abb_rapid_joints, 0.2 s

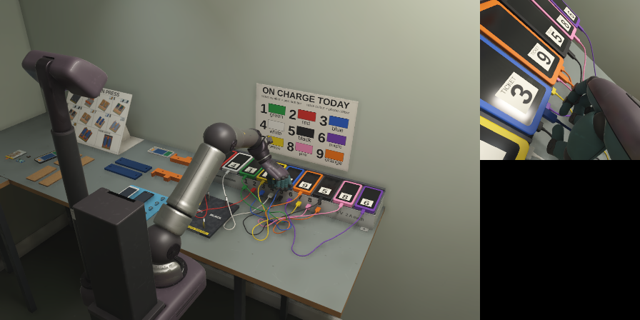R joints 10 48 20 69 -55 81 111, 632 -112 892, -7 -5 -100, -1 -100 5, 6, tips 18 32 106, 18 62 108, 6 43 74, -10 40 66, -21 40 59. Torso joints 594. Base. Camera -622 -645 1802, 76 43 -49, 49 -87 0
MoveAbsJ [9.9,48.4,19.6,69.0,-55.2,80.6,111.5], vmax, fine, tool0;
g_MoveTo 6.0;
Set_thumb [17.8,31.9,106.2];
Set_index [17.9,62.2,107.8];
Set_middle [5.8,43.5,74.1];
Set_ring [-10.0,40.0,66.2];
Set_little [-21.3,39.5,58.9];
Set_torso [593.8];
Set_base [0.0,0.0,0.0];

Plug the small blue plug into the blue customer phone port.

MoveAbsJ [12.8,44.2,22.0,73.7,-54.8,76.9,112.5], vmax, fine, tool0;
g_MoveTo 5.7;
Set_thumb [18.0,31.3,106.6];
Set_index [17.9,61.7,107.6];
Set_middle [5.7,43.7,74.4];
Set_little [-21.1,39.5,59.1];
Set_base [-0.1,0.0,0.0];
